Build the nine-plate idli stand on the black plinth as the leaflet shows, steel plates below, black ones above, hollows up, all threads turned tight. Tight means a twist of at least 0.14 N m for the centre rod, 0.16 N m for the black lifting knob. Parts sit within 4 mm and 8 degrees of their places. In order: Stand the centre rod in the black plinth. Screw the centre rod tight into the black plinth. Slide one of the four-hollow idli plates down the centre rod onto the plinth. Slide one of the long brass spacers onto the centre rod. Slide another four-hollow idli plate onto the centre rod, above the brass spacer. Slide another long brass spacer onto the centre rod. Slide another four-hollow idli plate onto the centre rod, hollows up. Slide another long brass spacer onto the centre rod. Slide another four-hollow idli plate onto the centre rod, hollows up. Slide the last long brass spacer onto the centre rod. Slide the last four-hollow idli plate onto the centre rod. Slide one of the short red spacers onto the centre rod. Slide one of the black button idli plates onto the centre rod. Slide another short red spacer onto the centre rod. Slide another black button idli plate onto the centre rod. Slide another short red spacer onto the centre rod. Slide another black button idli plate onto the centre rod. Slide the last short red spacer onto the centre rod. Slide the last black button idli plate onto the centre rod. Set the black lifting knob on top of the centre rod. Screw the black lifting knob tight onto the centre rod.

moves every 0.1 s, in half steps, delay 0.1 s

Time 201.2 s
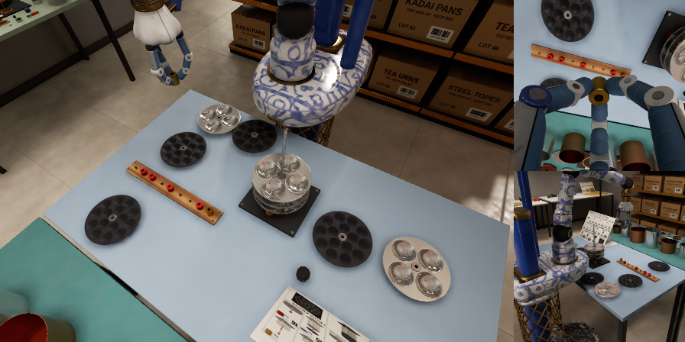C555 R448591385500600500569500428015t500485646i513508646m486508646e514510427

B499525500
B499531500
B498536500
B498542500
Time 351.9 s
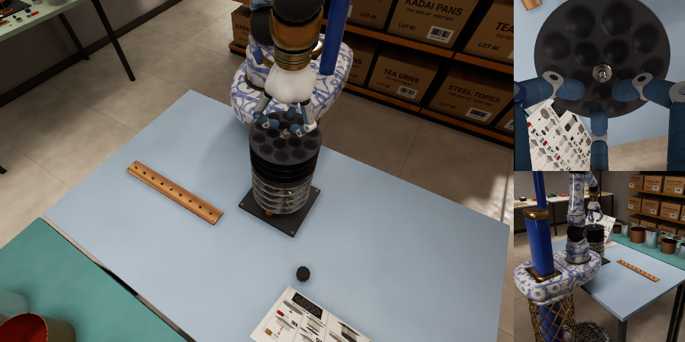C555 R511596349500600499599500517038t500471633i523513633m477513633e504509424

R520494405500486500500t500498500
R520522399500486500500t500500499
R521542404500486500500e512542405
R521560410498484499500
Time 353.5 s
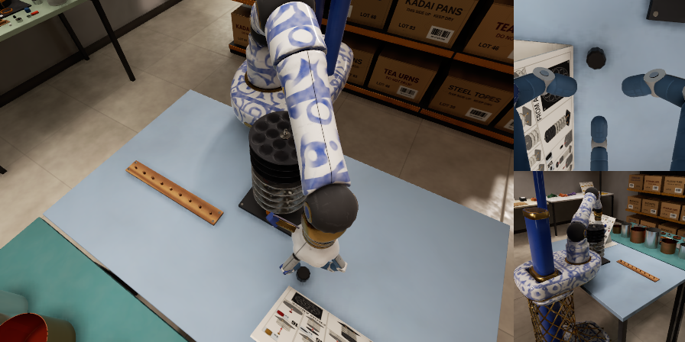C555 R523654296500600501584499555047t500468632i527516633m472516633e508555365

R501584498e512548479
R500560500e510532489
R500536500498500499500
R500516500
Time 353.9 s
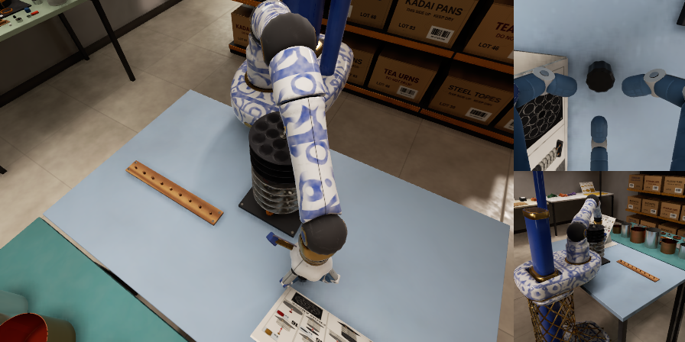C555 R523670295500600501583500556047t500468632i527516633m472516633e509563362

hold
hold
hold
R501506503t500504500i496497500m504498500
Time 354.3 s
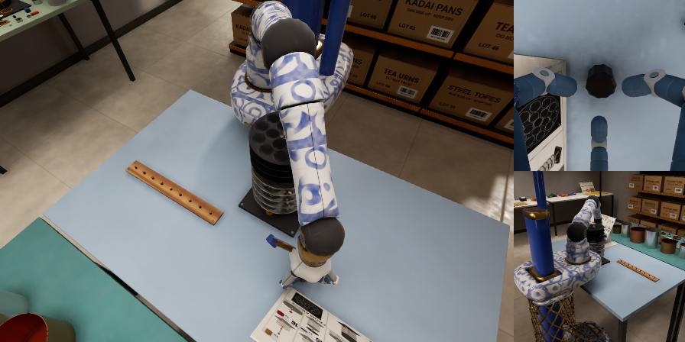C555 R523671295500600500583500556047t500468632i527516633m472516633e509564362

R501514503
R501522503i496497500m505498500
R502528501t500504500i495497500m505497500
R502528501t500506500i495498500m505497500
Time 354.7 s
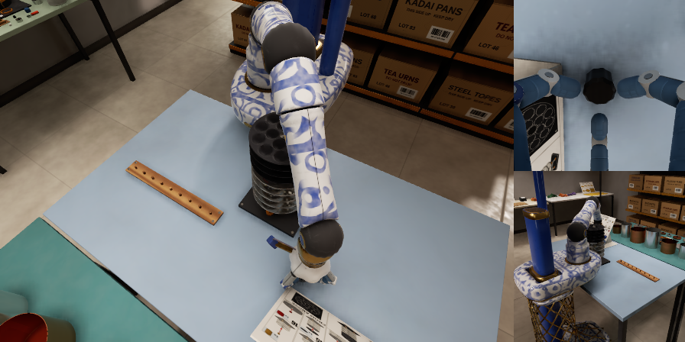C555 R523675296500600500583500556038t500472632i523513633m477514633e510565361

R500524500i495498500m505497500
R500514500i498499500m505497500
R499508502t500499500i498499499m502499499
Rt500500499i496497497m504498497
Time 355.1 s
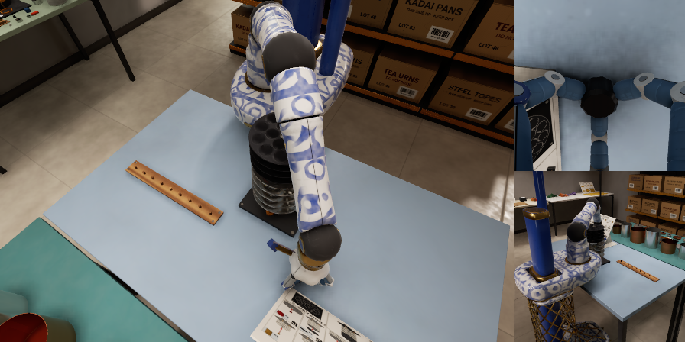C555 R523679296500600500583500556030t500476633i520512633m481511633e510569360

Rt500503497i493495495m506497495
Rt500503498i495497497m504498497
Rm503498498
R500496500t500502499m503499499
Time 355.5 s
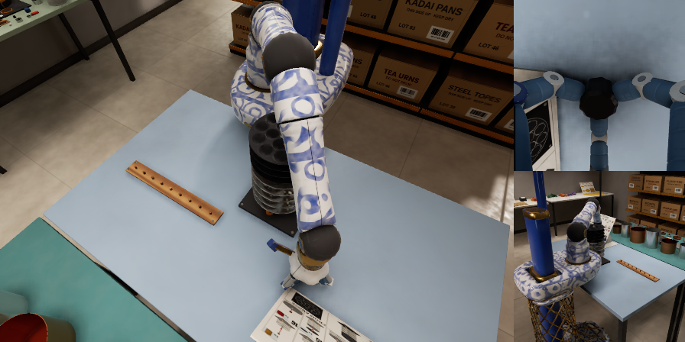C555 R523679296500600500583500556028t500476632i519511632m482510631e510569360

R500492500
R500478500
R500462500
R499436502500498500500
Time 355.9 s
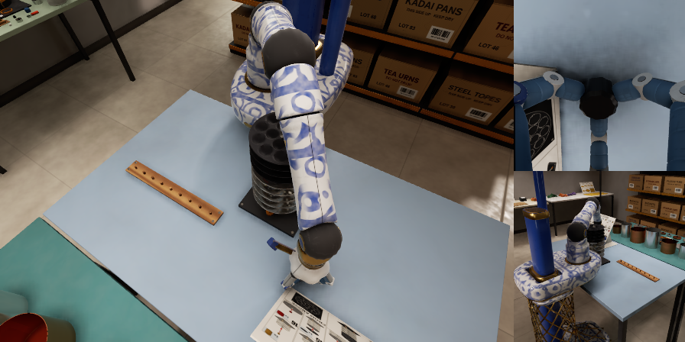C555 R523675296500600500583500556028t500476632i519511632m481510632e510566361

R498414506500496500500
R499398510500490500500
R497390514502484501500t500503499i495497498m505498498
R497386520503480499500t500504498i495496497m505497497
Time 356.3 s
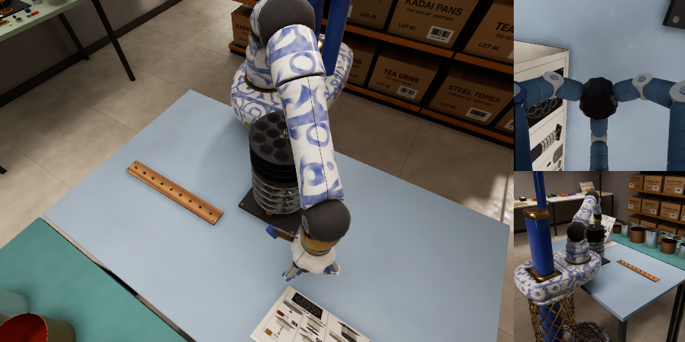C555 R523658297500600499580501560028t500476632i519511632m481510632e508555365

R498388525503480499500i494496497m506497497
R496388530502480501500e494432547
R495390532502478501500e495434551
R495392539503478499500
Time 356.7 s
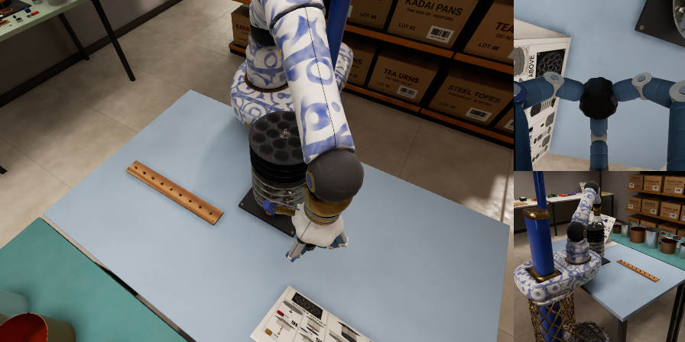C555 R522634303500600499570501572028t500476632i519510632m482510632e506540374

R493394544503478499500
R493398551502478501500
R491400556502478501500
R490406564503480499500
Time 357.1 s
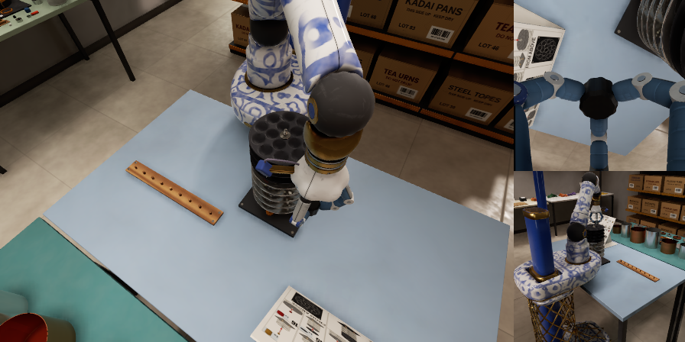C555 R520609315500600499555501583028t500476632i519510632m482510632e503523391

R490414573503480499500
R489428585503478499500
R486444595502478501500
R484470600502484501500
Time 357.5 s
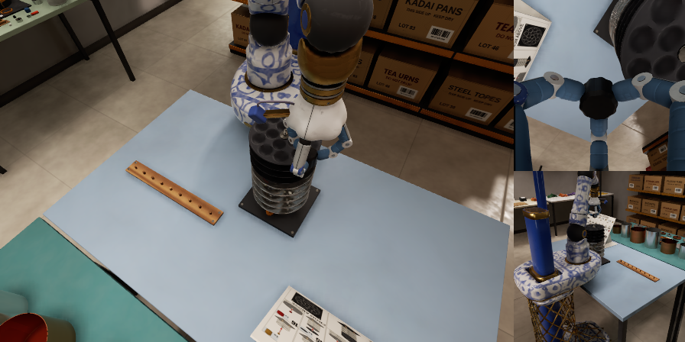C555 R518594332500600499542501591028t500476632i519510632m482510632e502513410

R485494603503488499500
R487518591504492499500
R490532573
R495532545
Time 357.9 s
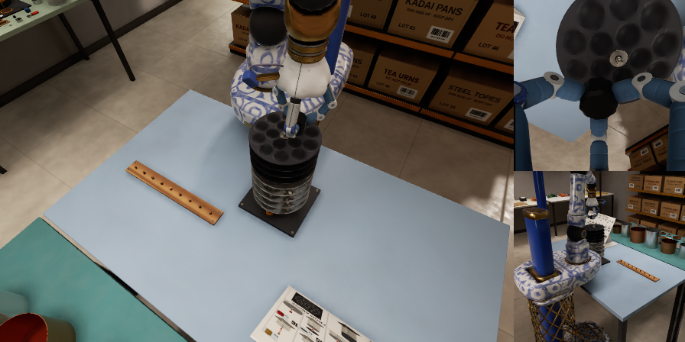C555 R515595350500600499536501593028t500476632i519510632m482510632e503509425

R497524522
Rt500503499i496496498m504498499
Rt500502499i497497498m502498499
R500500500
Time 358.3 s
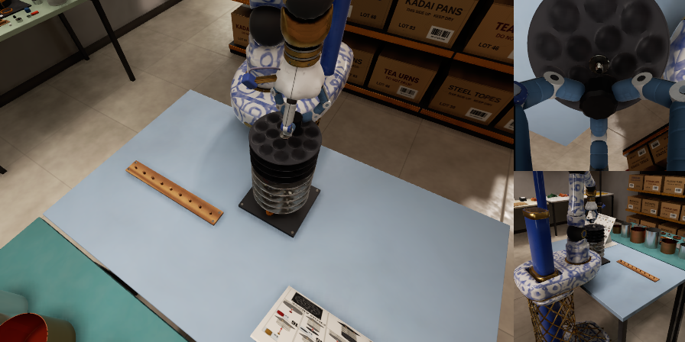C555 R515599354500600500536500593028t500476632i519510632m481510632e504508429

hold
hold
hold
R497500501
R494504500
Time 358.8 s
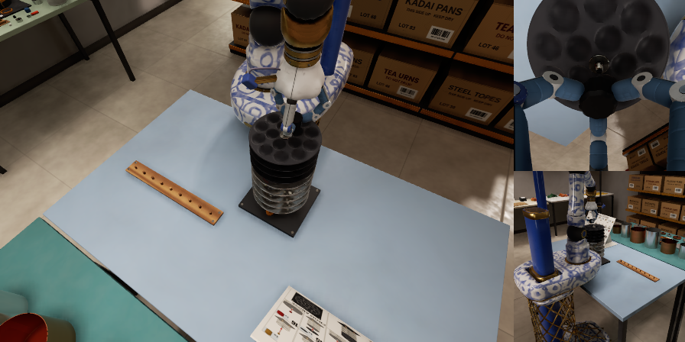C555 R515600354500600500536500593028t500476632i519510632m481510632e504508429

R492506499
R490506499
R490504499
R489504500
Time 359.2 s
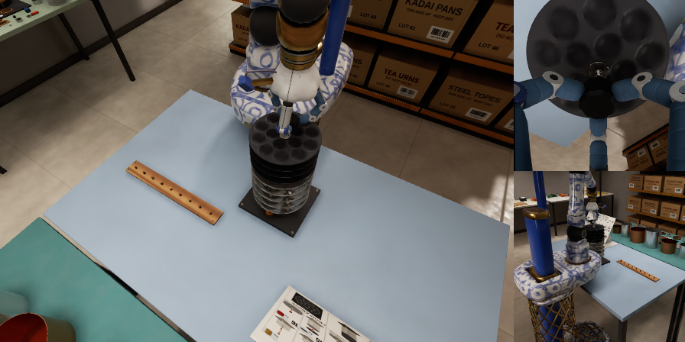C555 R513601354500600500536500593028t500476632i519510632m481510632e503508428

R489504500
R492506499
R496510499
R498512499
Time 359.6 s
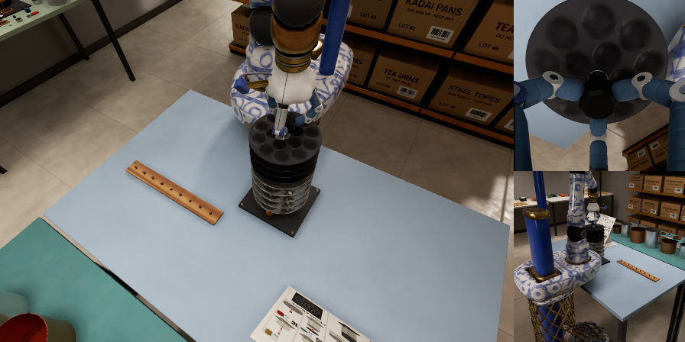C555 R511602354500600500536500593028t500476632i519510632m481510632e503508428

R500510500
R500510500
R500510500
R500510500
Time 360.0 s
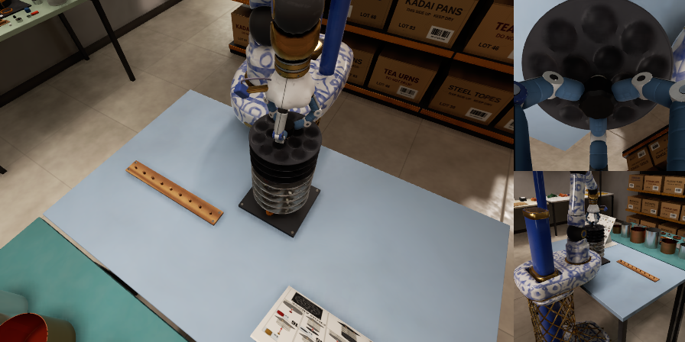C555 R511605354500600500536500593028t500476632i519510632m481510632e503508427

R500508500
R500498500t500503498i496497498m503498498
Rt500504498m504498498
hold
